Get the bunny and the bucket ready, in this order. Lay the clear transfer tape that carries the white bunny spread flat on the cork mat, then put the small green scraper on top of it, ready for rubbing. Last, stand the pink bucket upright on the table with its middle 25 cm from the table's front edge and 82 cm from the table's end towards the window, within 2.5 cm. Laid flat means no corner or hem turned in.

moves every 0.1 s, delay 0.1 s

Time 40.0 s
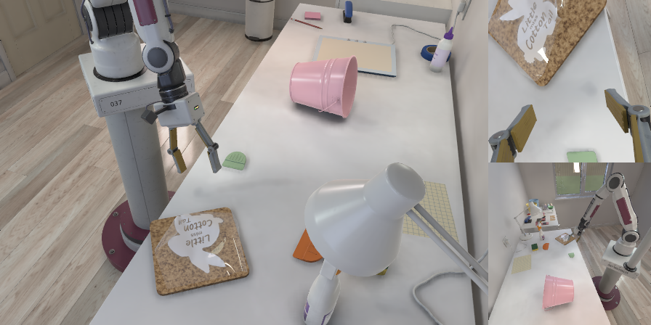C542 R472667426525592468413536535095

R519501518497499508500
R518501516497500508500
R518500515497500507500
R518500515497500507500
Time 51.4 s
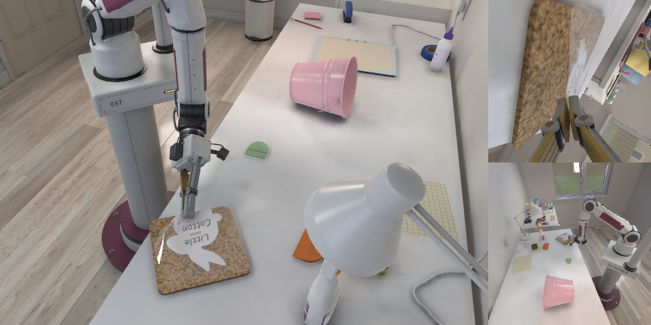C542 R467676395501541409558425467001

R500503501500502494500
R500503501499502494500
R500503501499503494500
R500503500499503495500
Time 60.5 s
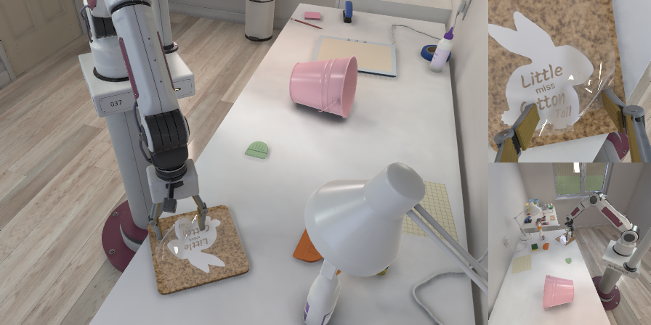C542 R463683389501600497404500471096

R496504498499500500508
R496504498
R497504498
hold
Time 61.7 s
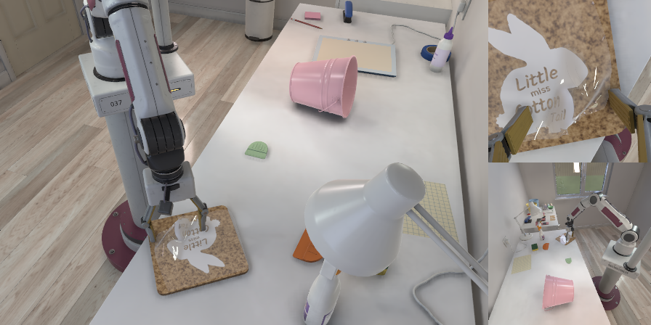C542 R462684389502600497404501471104

R499493500
R499481500499500501490
R499468502498498500490
R499460504496494499466
R498466510490486496500
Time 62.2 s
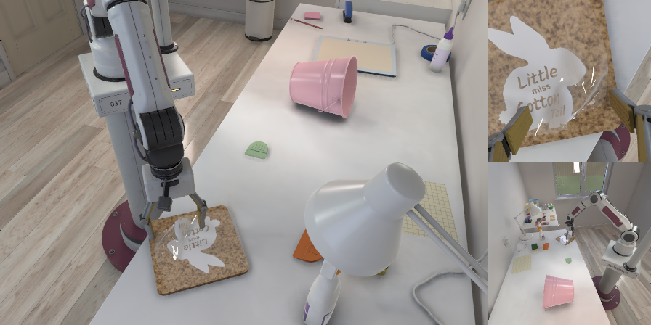C542 R461680389501600496404500471104

R498475515485478493460
R497485518480474493460
R496490519476473495477
R496492516477477498479
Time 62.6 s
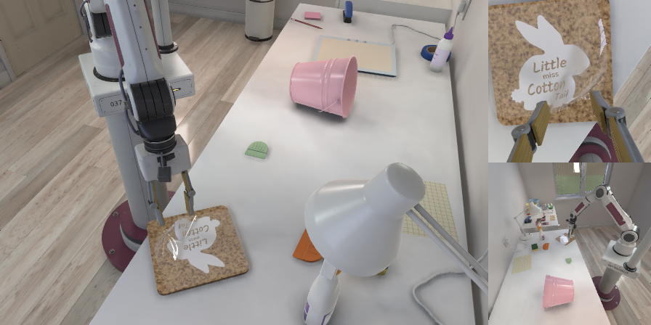C542 R461671392509598484412501453055

R497495512482484500500
R498496507488490500500
R499498504493493501500
R499499502494495501500
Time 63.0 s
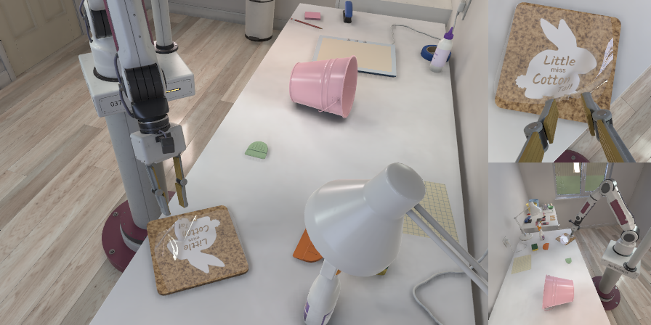C542 R460669396516593466423490437034

R499499502495496501500
R500499502495496501500
R502499503495496500500
R503499503495496500500
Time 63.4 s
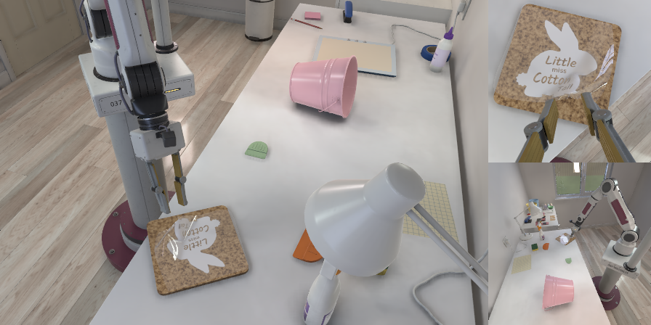C542 R459669397517591461426486434034

R503499503495496500500
R500500502495496501500
R498500502495497502500
R497500502495497502500
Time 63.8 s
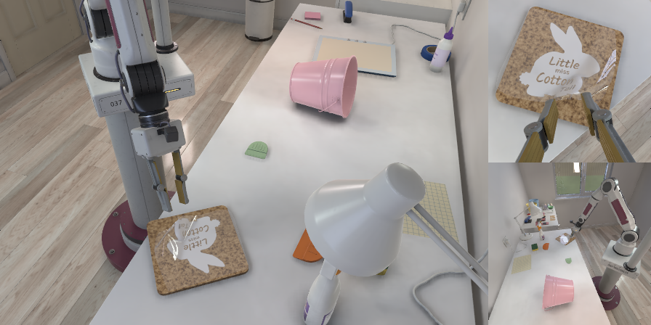C542 R460669398520588457430482431034

R498499502495497502500
R501499503490493504500
R504499506482488507500
R504499507474484512500
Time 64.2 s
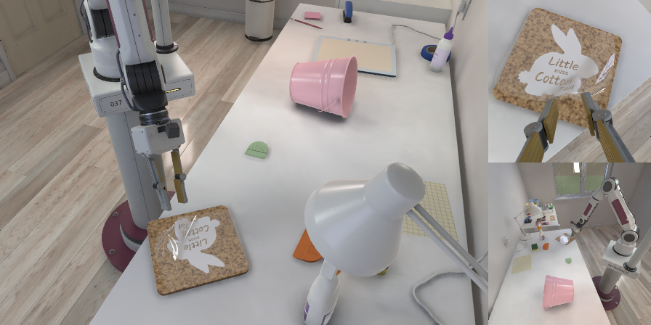C542 R460668399519586453433477430034

R500500507470483518500
R498502505469484524500
R499504505469486529500
R502506505470487531500
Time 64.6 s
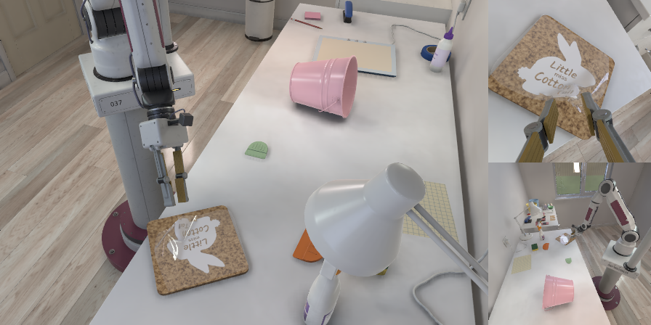C542 R461669401517572433451448430034

R506508507471488533500
R509511508474490531500
R511513508478492528500
R510516504483494521500
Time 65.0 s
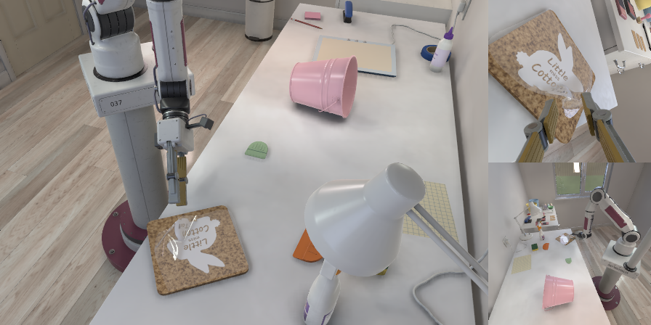C542 R462671402507553415482417447034

R507519497
R504518493
R501513493498499502500
hold
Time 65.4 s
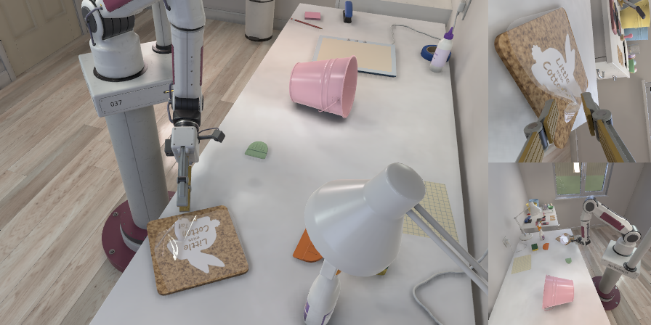C542 R464677403503541409500409459034

hold
hold
R500500500
hold
R499500498
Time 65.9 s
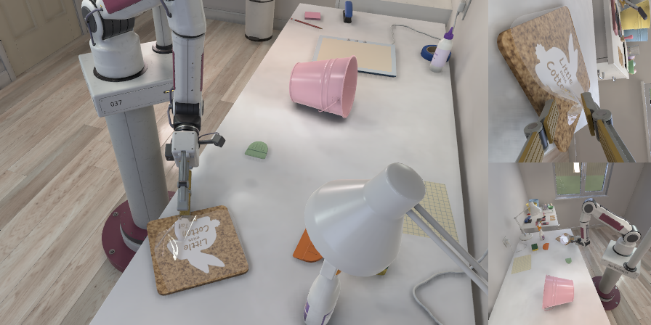C542 R464678401504540408501408460034

R497500493
R495500487
R495500484
R496500482
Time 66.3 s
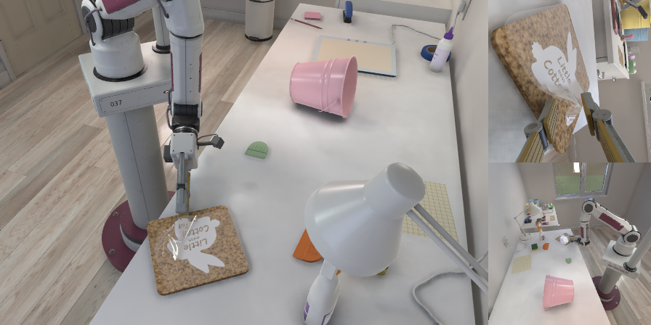C542 R463678399503540409501408460034

R497500482
R496500482
R495500483
R494500484
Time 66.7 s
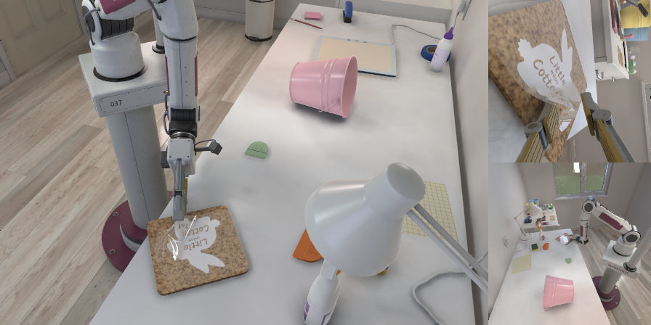C542 R462678394503540409501408460034

R493500485
R490500486
R487500488
R486500490
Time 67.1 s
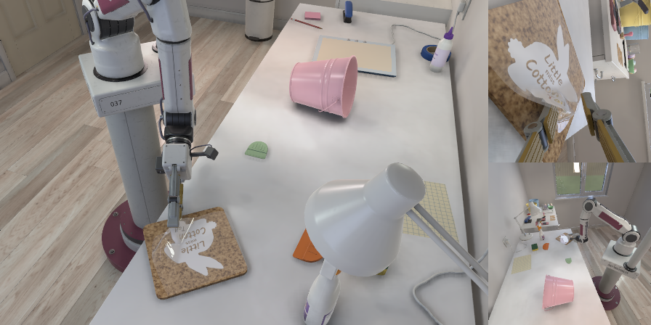C542 R460678389503540409501408460034

R484500492
R484500493
R484500493
R487500494
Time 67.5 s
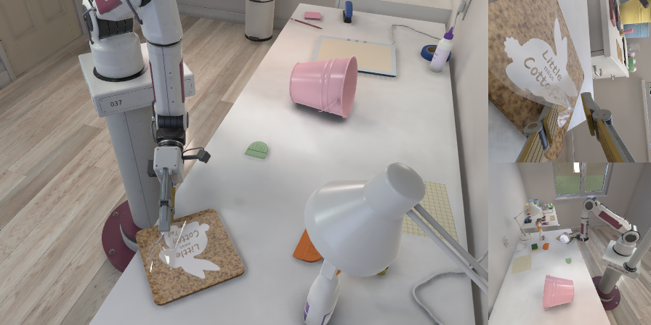C542 R455678386504540409501408460034

R491500496
hold
R498500500
hold
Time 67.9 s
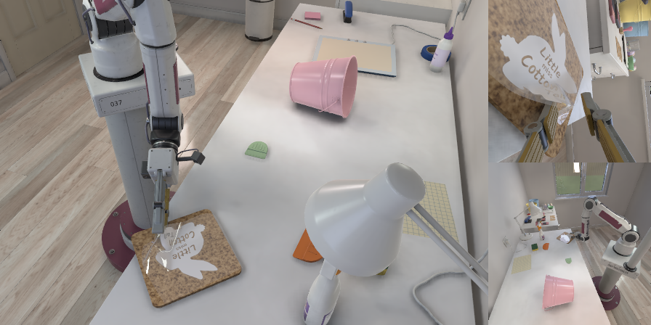C542 R453678385504540409501408460034

hold
hold
R500499503500498500500
R500498507500496500500
R499496510500494500500
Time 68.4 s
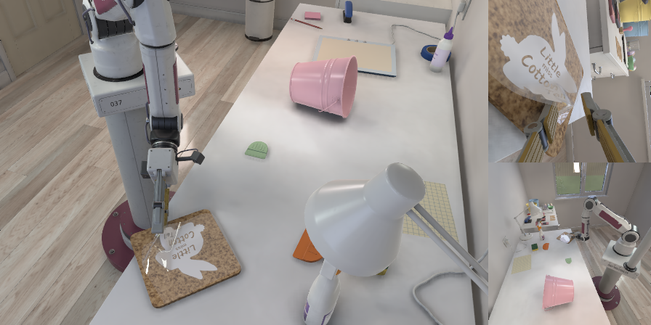C542 R453678385504540409501408460034

R500496511500492500500
R500497509500491500500
R500498506500489500500
R500500504500486500500
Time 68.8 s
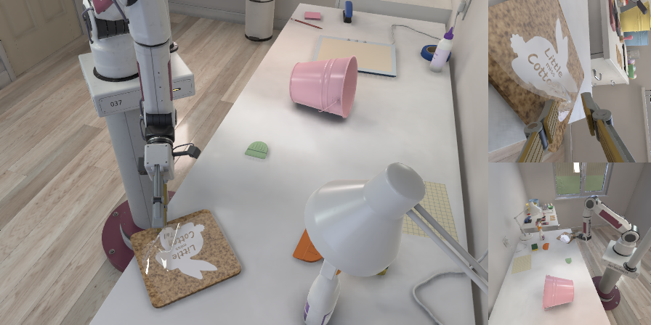C542 R452677388511540409504408460034

R500500503500483500500
R500501503500481500500
R500500503500480500500
R500500503500480500500
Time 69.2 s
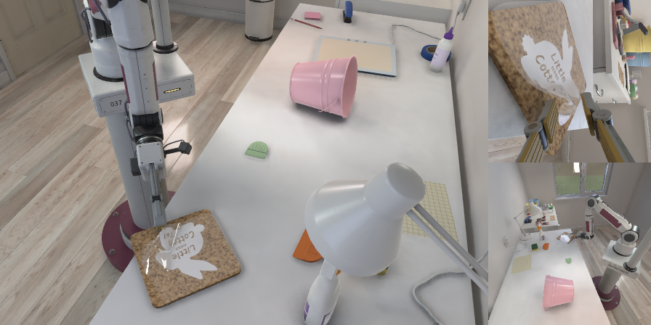C542 R452677389525540412511409461034

R499500502500480499500
R499500502500481499500
R499501502500482500500
R499501503500484500500
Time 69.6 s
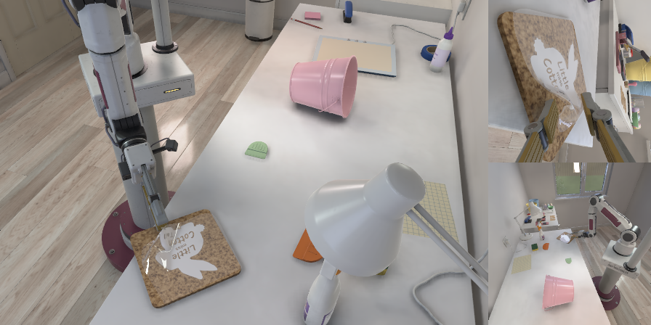C542 R452677390542540419518408464034

R499500502500487500500
R499500502
hold
hold
